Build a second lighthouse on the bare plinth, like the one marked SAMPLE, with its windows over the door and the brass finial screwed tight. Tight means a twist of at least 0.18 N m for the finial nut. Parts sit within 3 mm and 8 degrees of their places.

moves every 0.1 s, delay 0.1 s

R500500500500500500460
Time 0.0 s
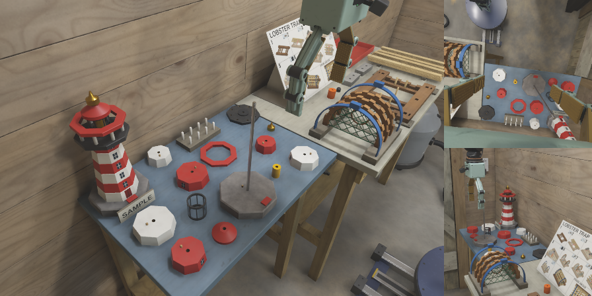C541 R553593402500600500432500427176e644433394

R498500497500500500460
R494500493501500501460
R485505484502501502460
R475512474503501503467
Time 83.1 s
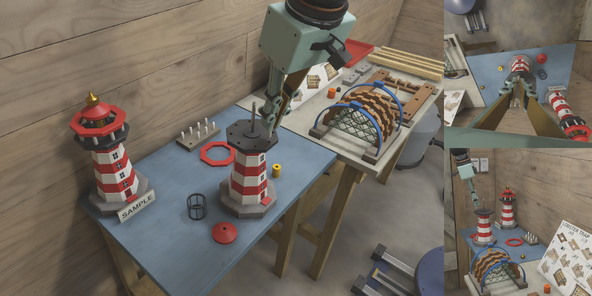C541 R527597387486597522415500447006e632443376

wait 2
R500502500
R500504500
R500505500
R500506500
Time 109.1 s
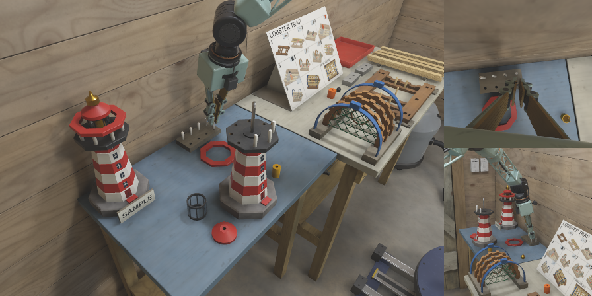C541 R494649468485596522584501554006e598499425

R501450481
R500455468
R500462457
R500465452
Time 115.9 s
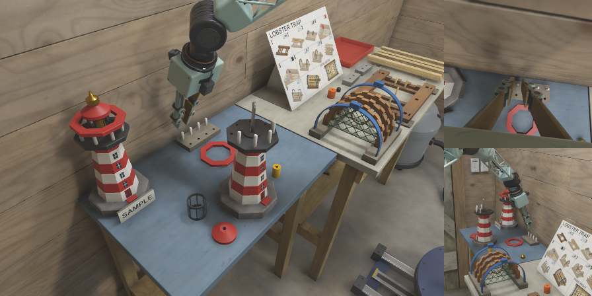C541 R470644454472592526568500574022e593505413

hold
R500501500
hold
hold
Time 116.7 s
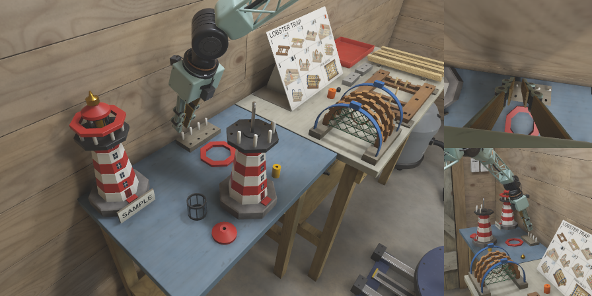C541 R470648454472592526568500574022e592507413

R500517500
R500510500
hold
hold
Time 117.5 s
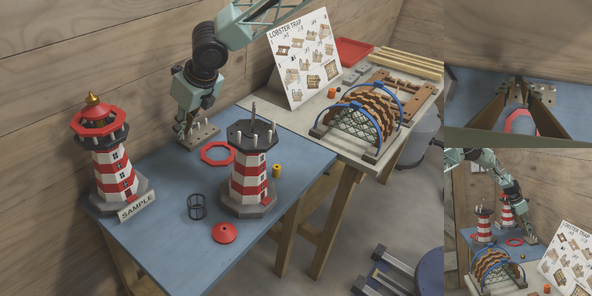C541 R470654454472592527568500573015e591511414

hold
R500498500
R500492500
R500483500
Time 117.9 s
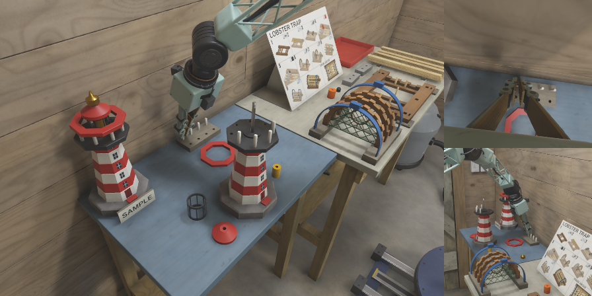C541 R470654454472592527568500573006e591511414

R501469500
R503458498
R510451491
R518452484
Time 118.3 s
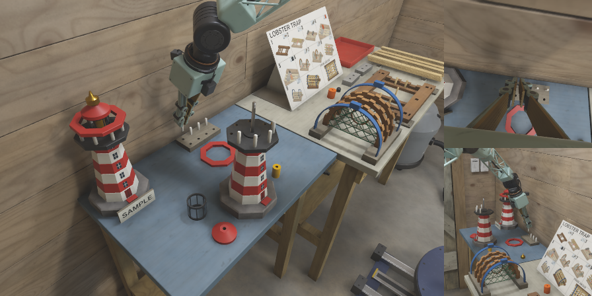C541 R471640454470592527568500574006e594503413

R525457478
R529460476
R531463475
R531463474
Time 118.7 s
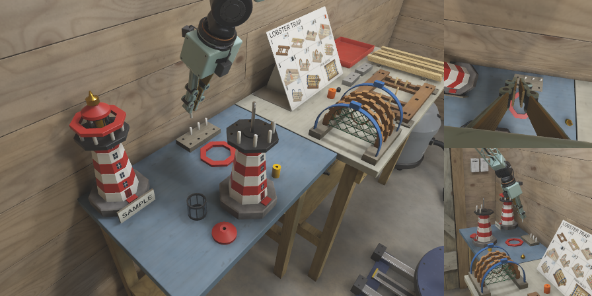C541 R480623445469591527567501574006e602483408

R532465472499500497500
R533467472
R534469471
R535471470
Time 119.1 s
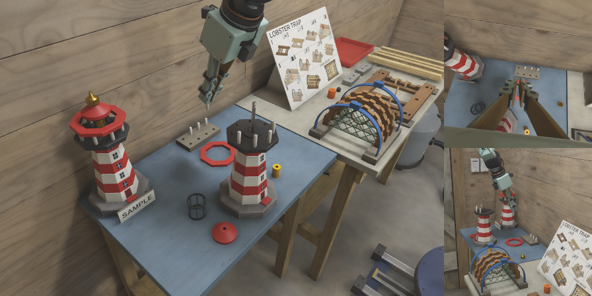C541 R493608433469591527567501574006e613465401

R537474469
R538478467
R539482466
R539486466
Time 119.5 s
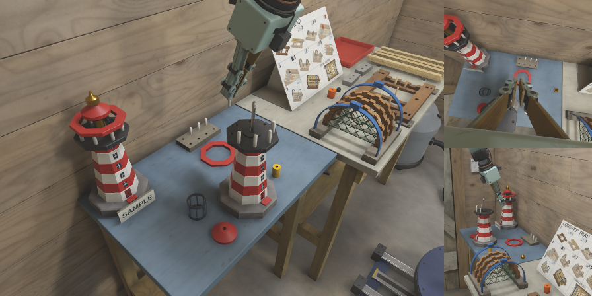C541 R508598420469591527567501574006e626449393

R536491469
R532494472
R527500477
R521504483
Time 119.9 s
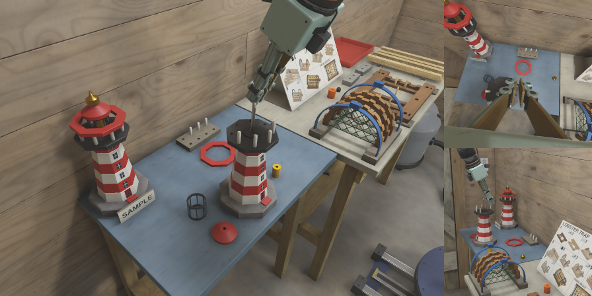C541 R522594407470591527567501574006e636439386

R511509490
R504509496
R500506500
hold
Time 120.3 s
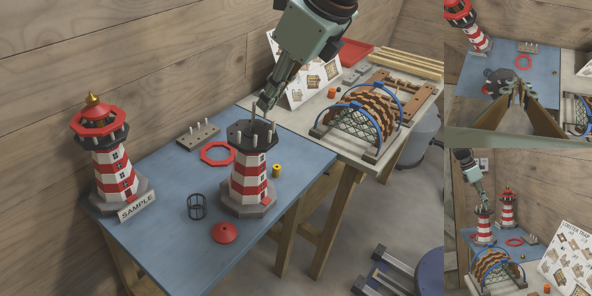C541 R527597404471592526567500574006e637438383

hold
hold
R501502500
R501504500
R500506500
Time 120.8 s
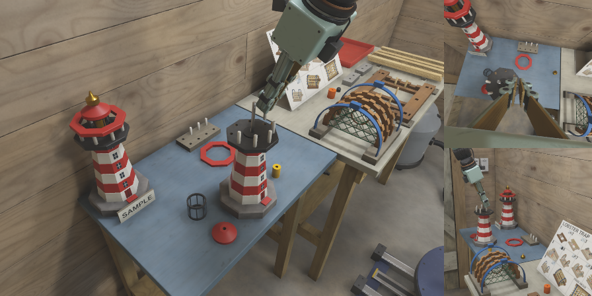C541 R527597404472592526567500574006e637438383

R500506500
R500506500
R500505500
R500505500
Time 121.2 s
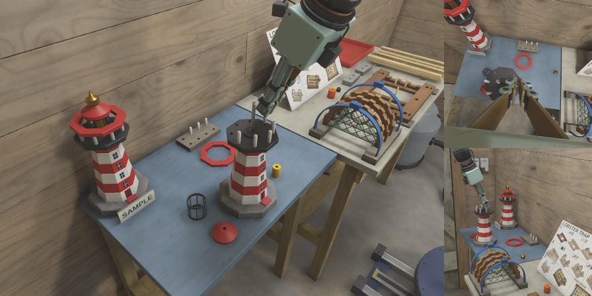C541 R527600404472592526568500574006e636440383

R500506500
R500505500
R500505501
hold
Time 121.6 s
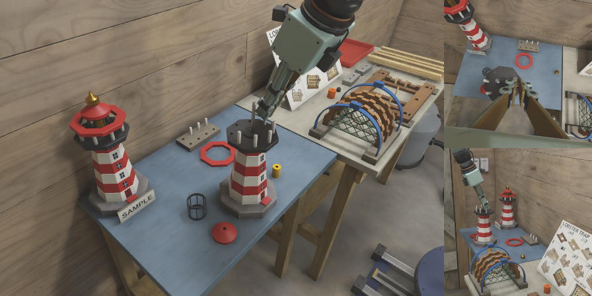C541 R527602404471592526567500574006e635440383

hold
R500500500501500500515
hold
hold
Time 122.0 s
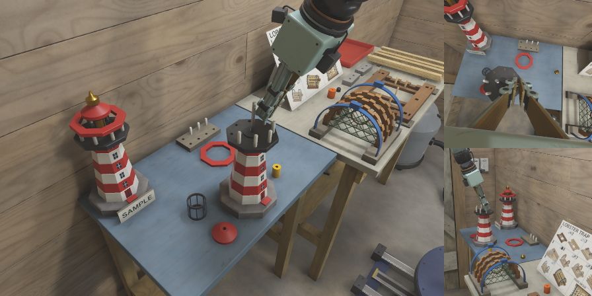C541 R527602404471592526567500574006e634441383

hold
hold
hold
R500496500
R500487500
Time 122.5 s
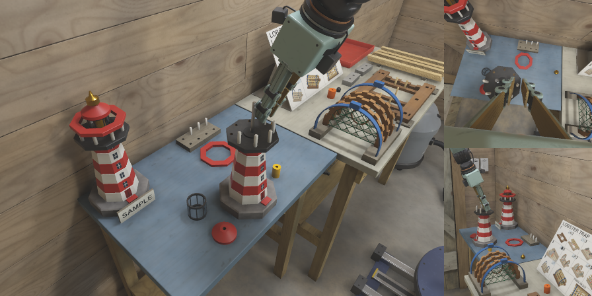C541 R527602404471592527567500574022e634441383

R493484508
R481490521
R469507534
R465521539
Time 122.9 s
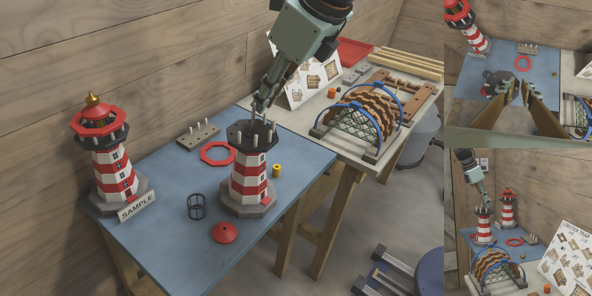C541 R524597407471592527567500574022e635440385

R465528539
R465532538
R465533538
R465534538
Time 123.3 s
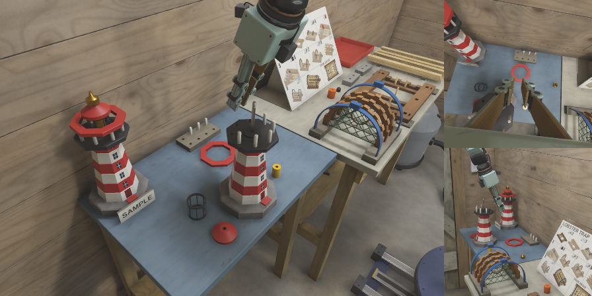C541 R510607423473593526568499574022e623453394

R466534538
R466534538
R466534538
R466534538
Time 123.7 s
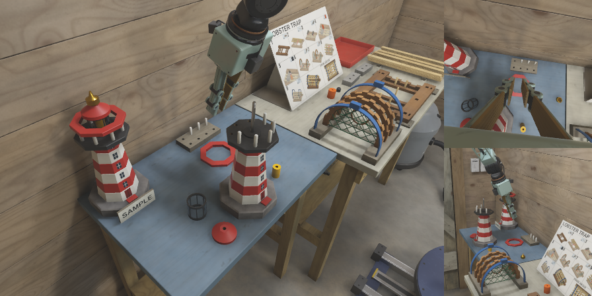C541 R496621438474593526568499574022e610469403

R467534537
R469533534
R472531531
R477529525
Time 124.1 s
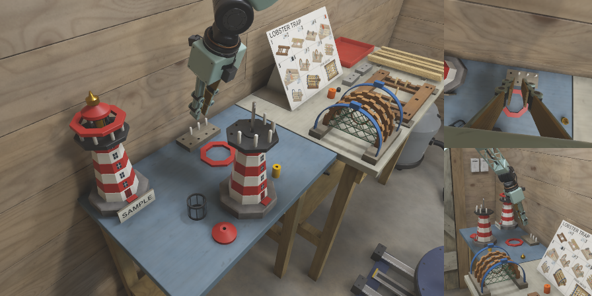C541 R483634453474593526568499574022e600488413

R484527518
R491522511
R496515505
hold
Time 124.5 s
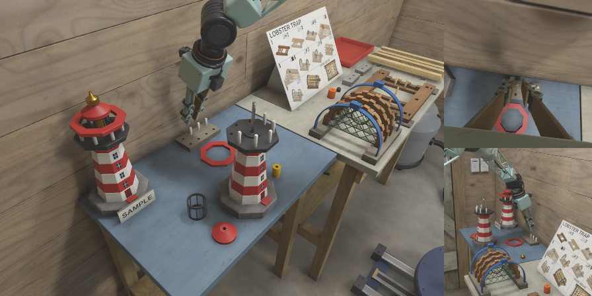C541 R476645461473593526568499574022e595501418

hold
R500499499500500501500
hold
hold
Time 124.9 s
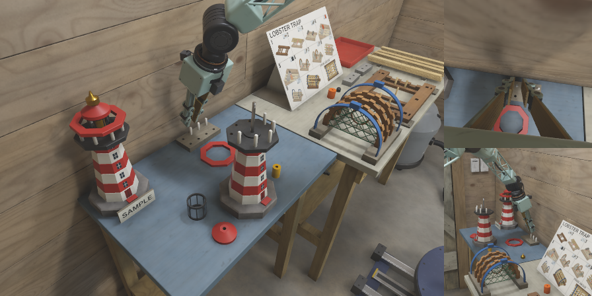C541 R476646461471592527568500574022e595502418

R500508500
R500516500
R500521500
R500517500
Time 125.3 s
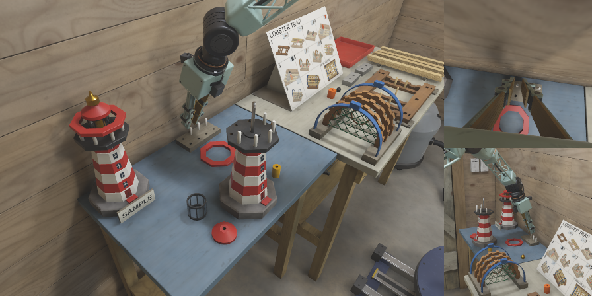C541 R476650461472592526568500574022e594504418

R500509500
R500504500
hold
hold
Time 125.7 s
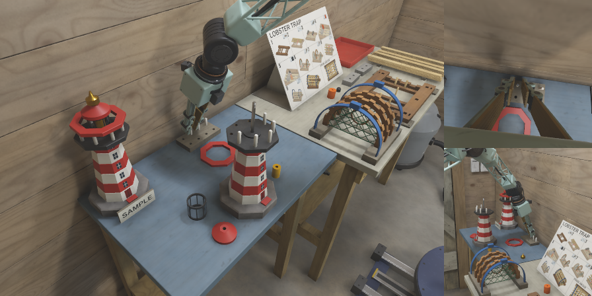C541 R476654461471592527568500574022e593507418

R500500500500500500478
R500500500
hold
hold
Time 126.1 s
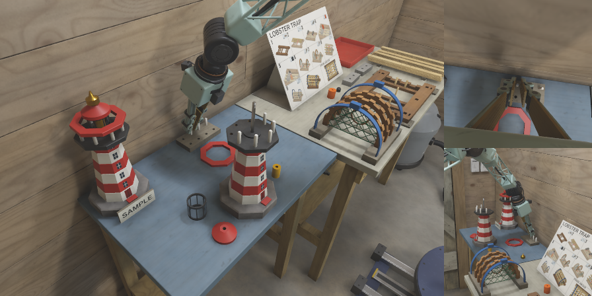C541 R476654461471592527567500574008e593507418

hold
hold
R500499500
R500492500
R500481500
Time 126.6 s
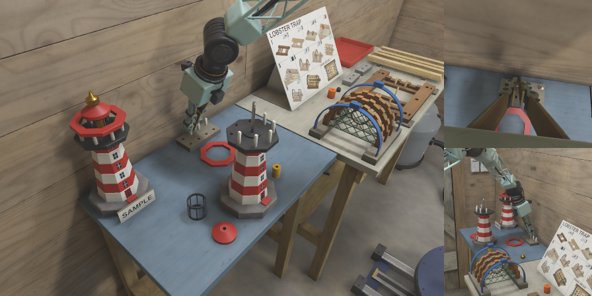C541 R476654461471592527567500574006e593507418

R500465500
R501453498
R505448491499502499500
R510450480499505499500
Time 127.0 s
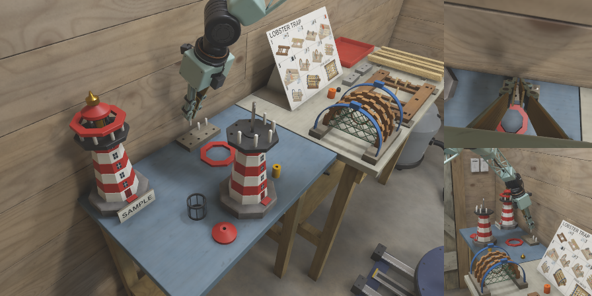C541 R476639460470592527567500574006e597498417

R515459468500508499500
R519466459501510498500
R521471454501510498500
R522473454500511498500
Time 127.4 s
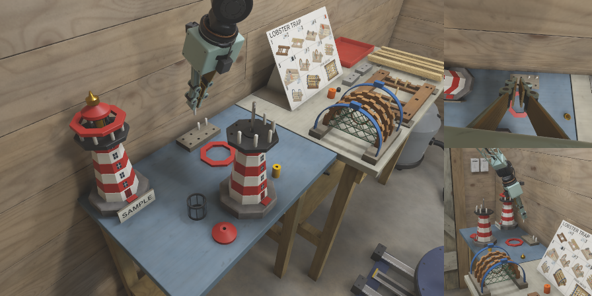C541 R482622447472592529575501566006e603482409

R522473454500511498500
R522474453499511497500
R522474452500511497500
R522474453500512498500
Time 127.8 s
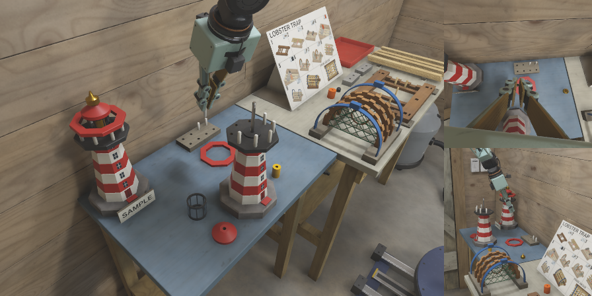C541 R491611428477592533584502555006e609470395

R522474453500512498500
R522474453499511498500
R521476455499510497500
R519479458500510498500
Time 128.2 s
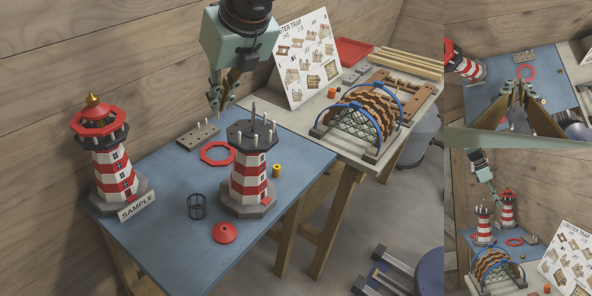C541 R500600408482592536591502541006e615462383

R516487464500509498500
R514494471500507498500
R508502483499504498500
R504507493499502499500
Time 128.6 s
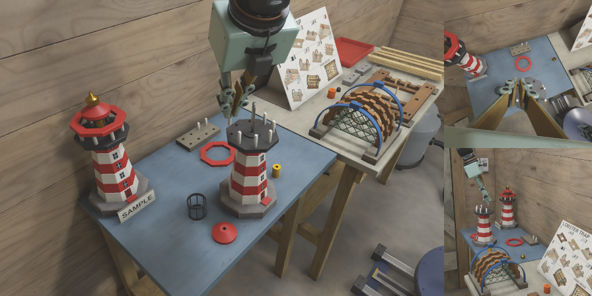C541 R506595395487592538595500531006e618458373

R500507499
hold
R500500499
hold
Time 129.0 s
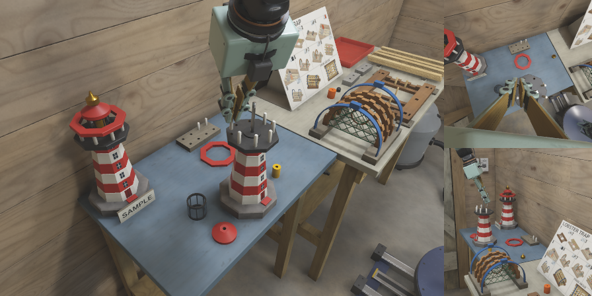C541 R506597394488592537595500530006e617459373

hold
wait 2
R500502500
R500505500
R500506500
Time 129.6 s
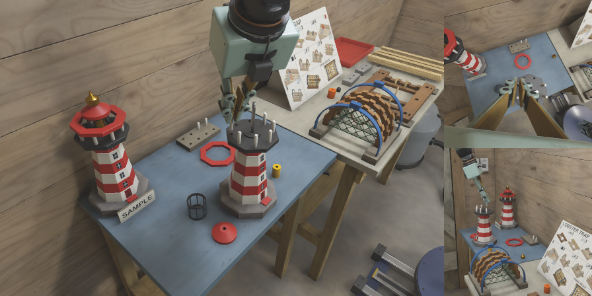C541 R506597394488592537595500530006e617459373

R500506500
R500506500
R500507500
R500506500
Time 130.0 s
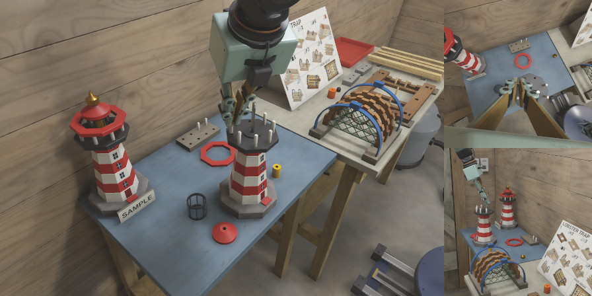C541 R506600394488592537595500530006e617460372

R500505500
R500504500
hold
hold
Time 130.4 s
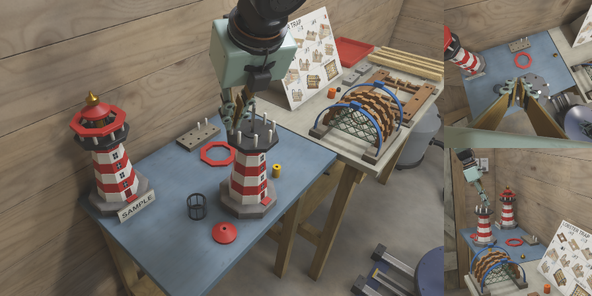C541 R506602394488592537595500530006e616461372

hold
R500500500500500500515
hold
hold
hold
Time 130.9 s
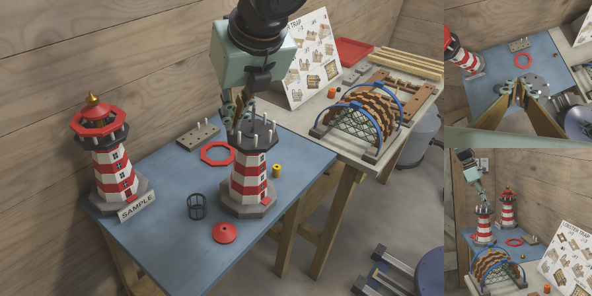C541 R506602394488592537595500530011e616461372

hold
hold
R500495500
R500487500
R496486510500498500500
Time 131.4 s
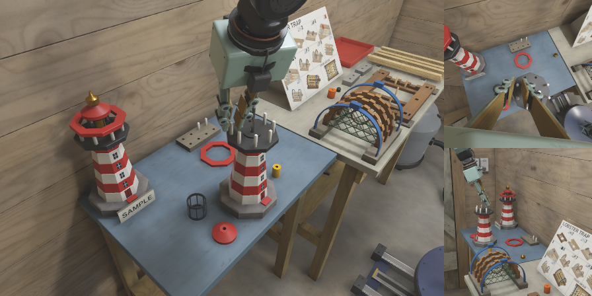C541 R506602394488592537595500530022e616461372

R490496528500494500500
R485511544500491499500
R484523550500490500500
R484529549500490501500
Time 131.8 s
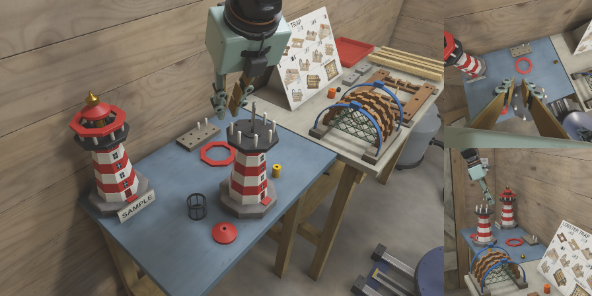C541 R503600404486592537593499537022e616461378

R484532548500490501500
R483531549500490501500
R483532549500490501500
R483532548500490502500
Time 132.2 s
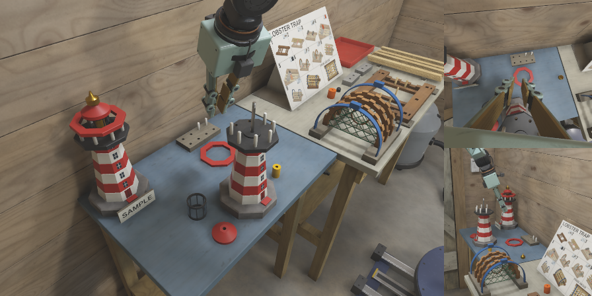C541 R497612423482592534587499549022e610468391

R483532548500490502500
R483532549500490502500
R483532549500489502500
R484532547500490502500
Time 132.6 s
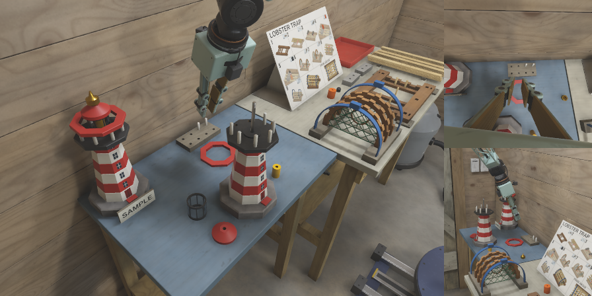C541 R490625443478593531580499561022e604479404

R485530544501490503500
R486529540501492503500
R489528533501493502500
R492525523500495502500
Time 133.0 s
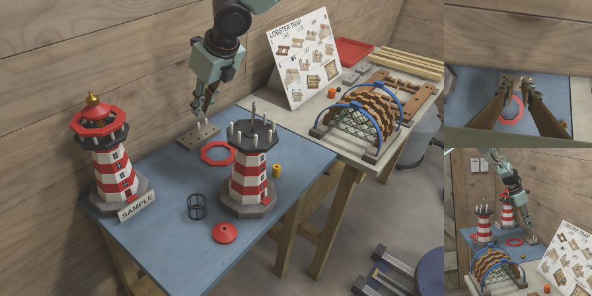C541 R484638461474593527571499571022e600491417

R496521512
R499513505501499502500
R499507501
hold
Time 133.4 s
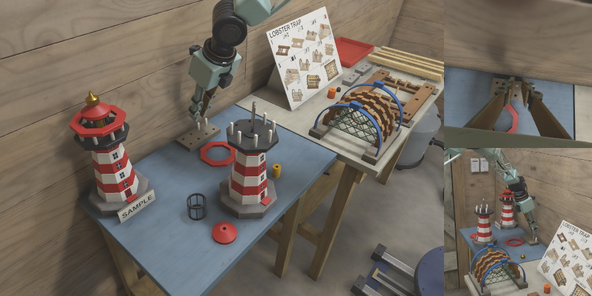C541 R482646467472592526568500574022e598498422

hold
hold
R500507499
R500515499
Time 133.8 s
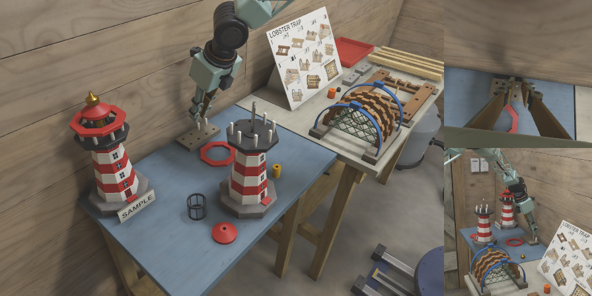C541 R482647468471592527568500574022e598498422

R500520500
R500517500
R500510500
R500504500
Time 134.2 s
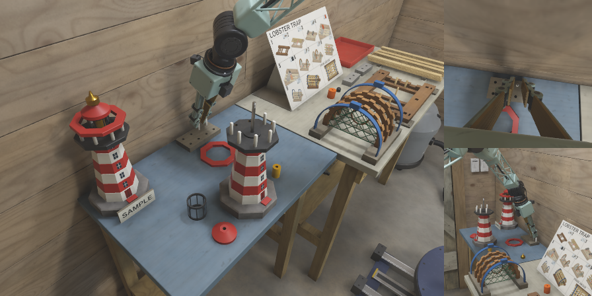C541 R482653467472592527568500574022e596502422

hold
hold
R500500500500500500478
R500500500
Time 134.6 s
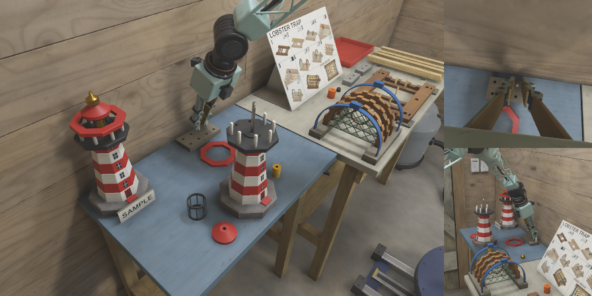C541 R482654467471592527568500574022e596503422

hold
hold
hold
hold
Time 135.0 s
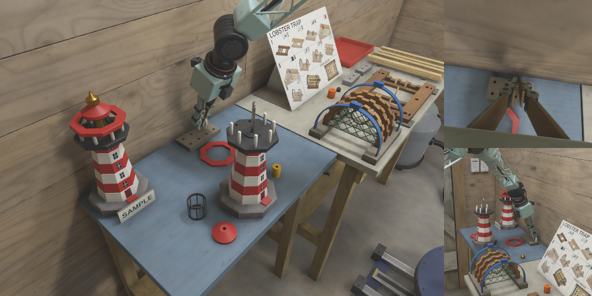C541 R482654467471592527568500574006e596503422

R500499500
R500492500
R500483500
R500467499
R502457496
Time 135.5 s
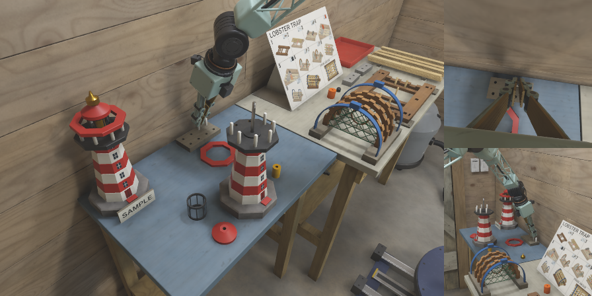C541 R482651467471592527568500574006e597500422

R509453486499503499500
R516457475499507499500
R520464466500509499500
R523468461501510498500
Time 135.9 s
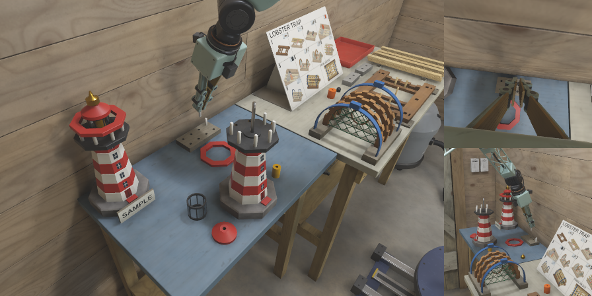C541 R485634462471592527570502571006e603486418

R525471459500511498500
R525471459500511497500
R525471460500511497500
R524471459500511497500
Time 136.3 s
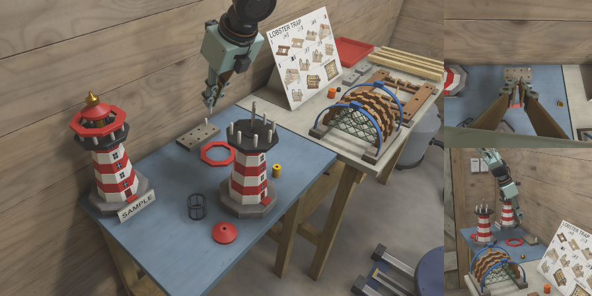C541 R495621446474591531579502561006e609471405

R525471460499511498500
R525471460499511498500
R525472459499511498500
R524472459500511497500
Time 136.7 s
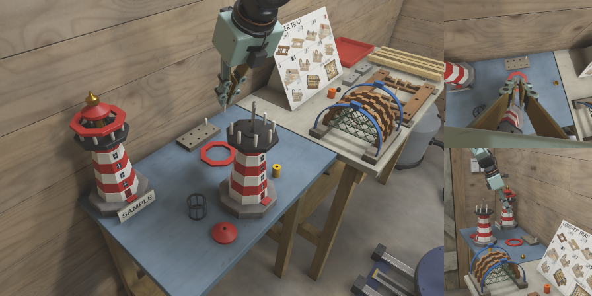C541 R504608429479592534587502549006e616460394

R523474461500510497500
R522478464500509497500
R519486471500508498500
R514493476499507498500
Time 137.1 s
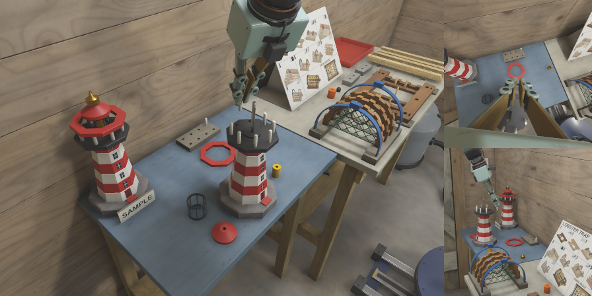C541 R514597413484592537593501537006e623452384

R508501486499505498500
R503506494
R500507499
R500504500
